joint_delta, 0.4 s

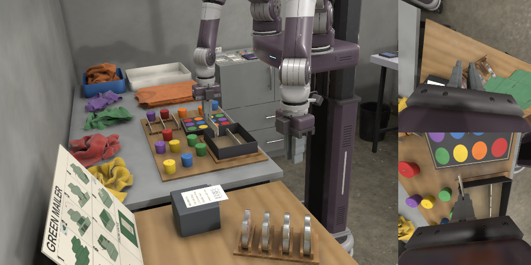R joints -35 51 17 91 -2 19 -54, 408 49 111, 3 1 -100, -100 -1 -3, 2. L joints 54 56 -5 101 -1 27 -42, 315 543 159, 0 1 -100, -20 98 1, 16. Torso joints 826. Base. Camera 746 1337 634, -21 -89 -40, -96 26 -8

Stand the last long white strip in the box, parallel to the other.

R441514504485591496474498 L499499500501500500501500 B500500500
